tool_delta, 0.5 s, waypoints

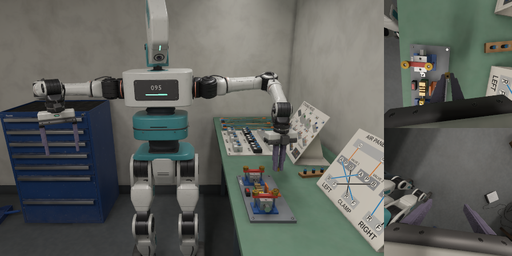R -540 393 1009, 0 100 0, -91 0 -42, 100. L 368 504 1044, 0 100 0, 98 0 20, 15. Base. Camera 602, 0 29 96, 100 2 0

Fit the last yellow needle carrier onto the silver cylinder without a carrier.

R500500500 L499425495501501519492 B501500500
